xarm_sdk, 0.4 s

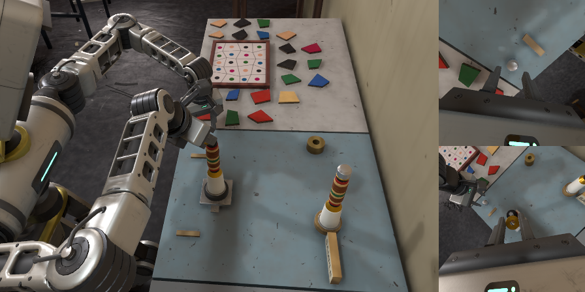R 405 145 244, 31 48 -82, 84 -54 0, 28. L 357 358 56, 0 0 -100, -89 -45 0, 45. Base. Camera 535 -427 848, -12 66 -74, 99 11 -5
right.set_servo_cartesian([404.9, 144.8, 244.3, 179.8, -34.9, 57.2])
right.set_gripper_position(216)
left.set_servo_cartesian([357.5, 357.9, 56.0, -179.9, 0.2, -63.1])
left.set_gripper_position(348)
base.move(0.0, 0.0, 0.0)

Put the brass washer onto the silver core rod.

right.set_servo_cartesian([415.4, 161.8, 243.2, 179.8, -34.9, 57.2])
right.set_gripper_position(4)
left.set_servo_cartesian([357.4, 358.0, 55.9, -179.9, 0.2, -63.1])
base.move(0.2, 0.1, 0.0)
